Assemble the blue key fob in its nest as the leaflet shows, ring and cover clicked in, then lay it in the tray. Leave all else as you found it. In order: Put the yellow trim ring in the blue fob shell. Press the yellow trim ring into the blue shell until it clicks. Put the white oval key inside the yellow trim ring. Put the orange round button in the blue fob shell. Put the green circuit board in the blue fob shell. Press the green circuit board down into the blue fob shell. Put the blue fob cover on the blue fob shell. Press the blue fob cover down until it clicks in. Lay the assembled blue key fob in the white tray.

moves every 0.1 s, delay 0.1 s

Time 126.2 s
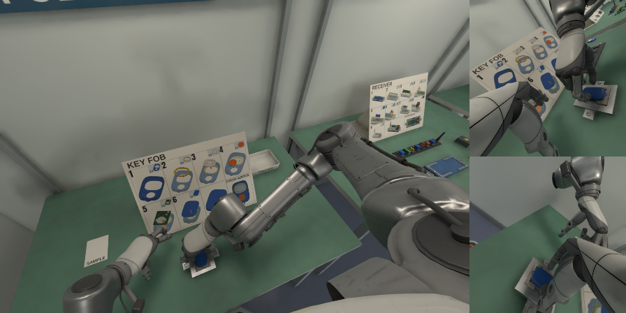C546 R472674304499600500406499465019t516526622i517576624m507547580r489543571e570590344 L441665302505598520476521405104t509510633i526387635m506387635r490457572e359603222

hold
Rt500503500i500496500
R501500500t501506500i501493500
R501501500t502509500i501493500
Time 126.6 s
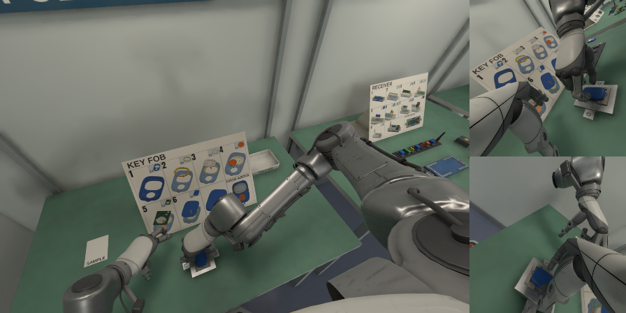C546 R472674303500600500406500465016t516528622i517574624m507547580r489543571e570590344 L441665302505598520476521405104t509510633i526387635m506387635r490457572e359603222

Rt501504500i501495500
R501501499t501504500i501495500
R500502499i500496499
R500504499t501511497i502489495m500500497r500500498
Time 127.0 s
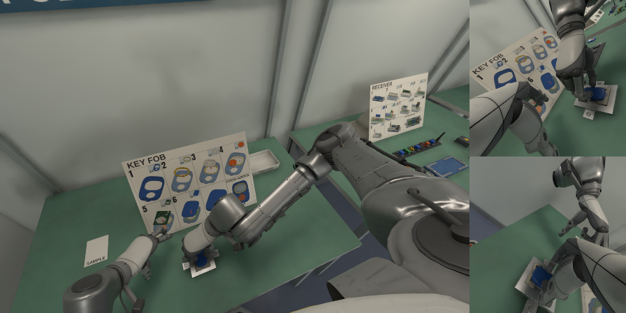C546 R472674304500600500406500465006t517535622i519566624m507547580r489543571e570590344 L441665302505598520476521405104t509510633i526387635m506387635r490457572e359603222

R501506499t500501500i500499500m500501500r499500500
R501508499t500504499i500496499m500501500r500500499
R501509499t499496502i498505503m500500502r500500501
R501512500t499496503i498506504
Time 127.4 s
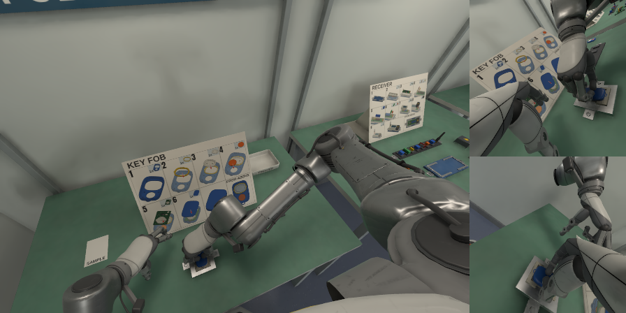C546 R472676304499600500407499464000t518540620i520560621m507547579r489543570e570592344 L441665302505598520476521405104t509510633i526387635m506387635r490457572e359603222

R502515500t499495503i498508504
R502516500t499495504i498509505
R502517500t499497503i499504504
Rt500501502i500500502m500500498r500500498
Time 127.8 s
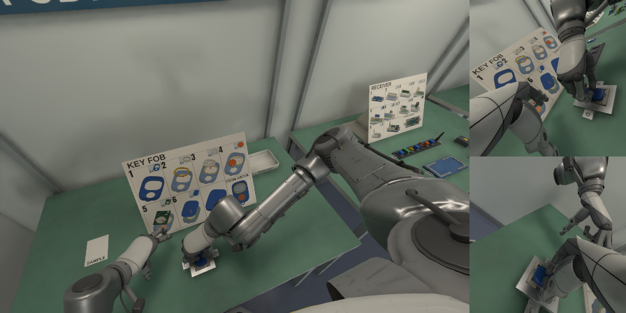C546 R471677304499600500407499464000t518539619i520560620m507547580r489543571e569592344 L440666303505598520476521405104t509510633i526387635m506387635r490457572e358603223

R500500500500500500500t500507500i501495500m500500496r500500497 L500500500
Rt500511499i501492498r500500497 L500500500
Rt500510498m500500497r500500497
Rt500508498m500500497r500500497
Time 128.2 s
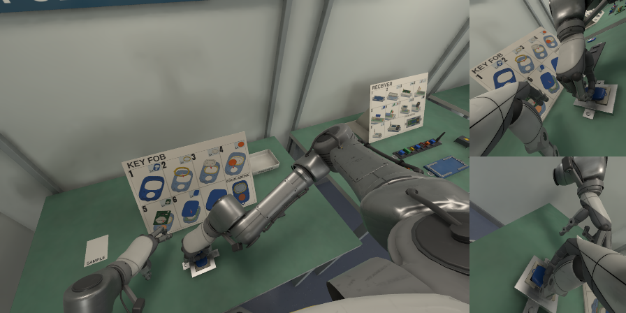C546 R471676304500600500407500464000t519544619i520556620m507547576r489543568e569591344 L441666302506598520476521405104t509510633i526387635m506387635r490457572e359603222

Rt500508498m500500497r500500497
Rt500505498i501496498m500500497r500501497
Rt499503499i500498499m500500497r500501497
Rt499501500i500499500
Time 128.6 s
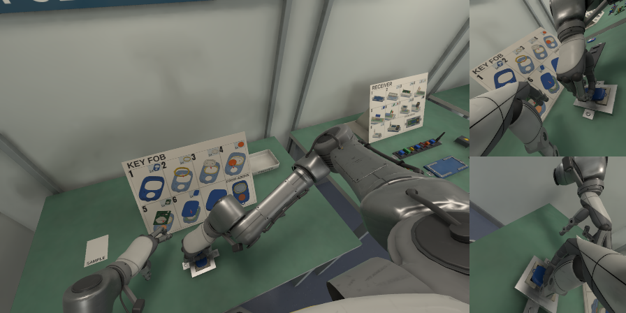C546 R471676304499600500407499464000t519545619i520556620m507547572r489544564e569592344 L441665302505598520476521405104t509510633i526387635m506387635r490457572e359603222

R502498499t498496501i499504501m500500501r500499500
R504496499t497486502i498514503m500500502r500499505
R503495500t496479502i497521503m500500507r500499506
R502495500t497482501i498518502r500500506
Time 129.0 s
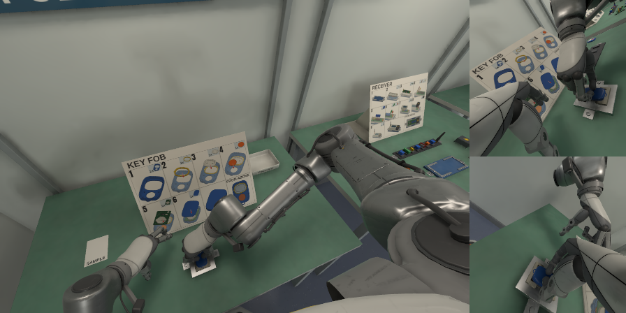C546 R472676304499600500407499464004t517536621i519566622m507547573r489543566e570592343 L441666302505598520476521405104t509510633i526387635m506387635r490457572e359603222

R501496499t498490501m500501506r500500504
R501497499
hold
hold
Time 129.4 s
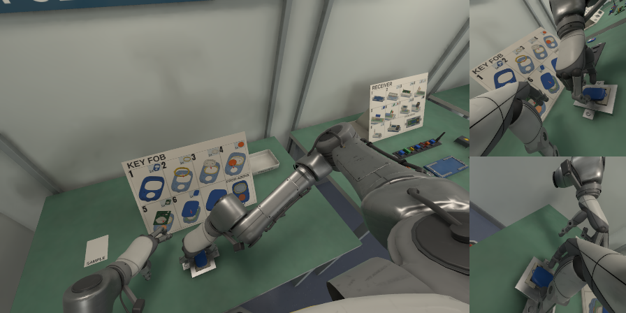C546 R472674304499600500407499464025t515522622i517580623m507547580r489543571e570591344 L441666302505598520476521405104t509510633i526387635m506387635r490457572e359603222

hold
R501500499
R500503500
R500507501500500499500
R500509500
R500509500
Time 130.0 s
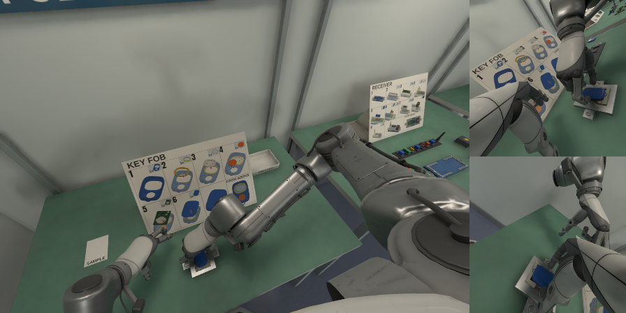C546 R472676304500600500407500464025t515522623i517580623m507548580r489543571e570591344 L441666302505598520476521405104t509510633i526387635m506387635r490457572e359603222

R501506499
hold
hold
Ri499500500
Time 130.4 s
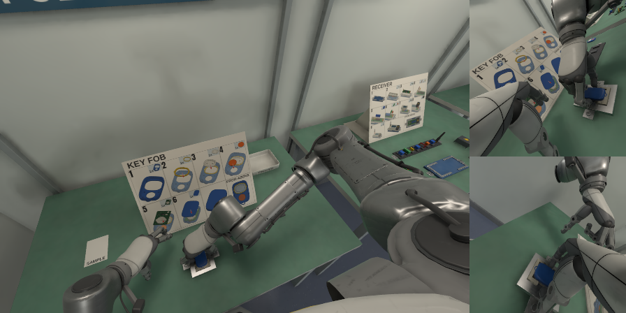C546 R472678304500600500407500464025t515522622i517580623m507548580r489543571e569593343 L441666302505598520476521405104t509510633i526387635m506387635r490457572e359603222

Rt500502499i499499500
Rt501506500i500496501
Rt501505500
Rt501504500i501495500
Rt500501500i500499500
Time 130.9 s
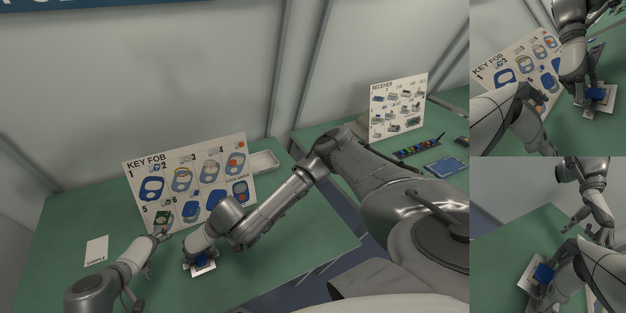C546 R472678304500600500407500464020t516526622i517577624m507548580r489543571e569593343 L441666302505598520476521405104t509510633i526387635m506387635r490457572e359603222

Rt500503499i501496498m500499499r500500499
Rt500505499i500495498m500500496r500500497
R501497499i501495499
R502492499501500501500t500505499m500500496r500500497
R511485499505501504500t500504499m500500497r500500497
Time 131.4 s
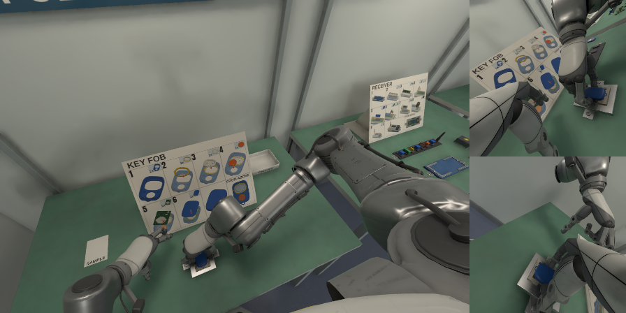C546 R472678304500600500407500464019t516527622i517576623m507547576r489543568e570592343 L441666302505598520476521405104t509510633i526387635m506387635r490457572e359603222

R524480498511503509500t500504499m500500497r500500497
R540479500514504511500t500504499m500500497r500500497
R552482503513505511500
R558486507510505509500t500504499m500500497r500501498
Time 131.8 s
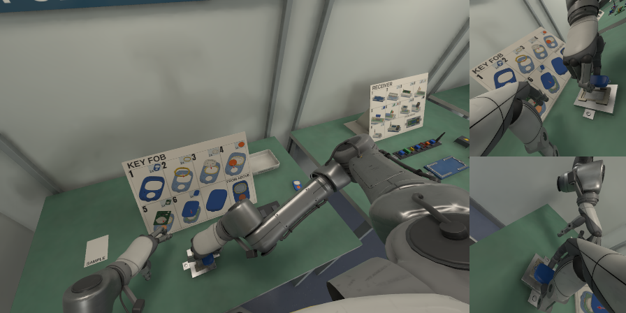C546 R480671304491599512406495467018t516527622i517576624m507547573r489543565e586596336 L441666302506598520476521405104t509510633i526387635m506387635r490457572e359603222

R559490511508506508500
R557492515505506506500
R556493518503505504500m500501499r500501499
R554494523501505502500
